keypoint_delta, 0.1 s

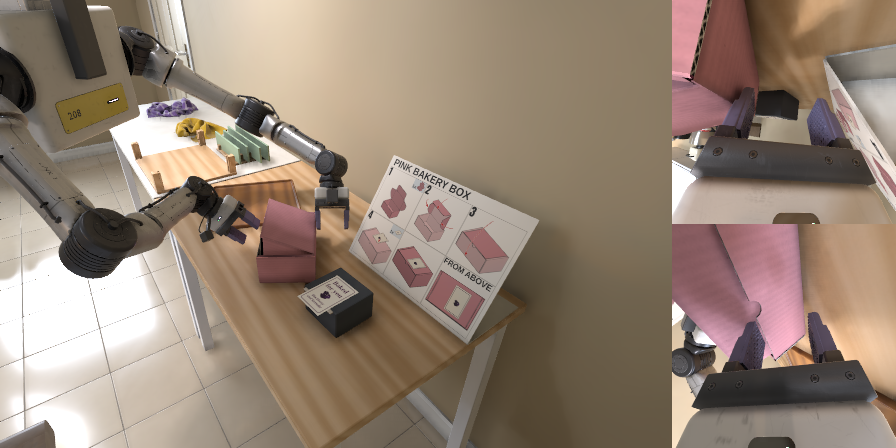R -242 590 900, 74 67 3, -67 75 -2, 55. L -8 583 919, 2 79 -61, 100 0 3, 66. Base. Camera 1449, 0 53 85, 100 0 0

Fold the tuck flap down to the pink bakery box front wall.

R487501450499492520515487516 L499452498483502501517502502 B500500500
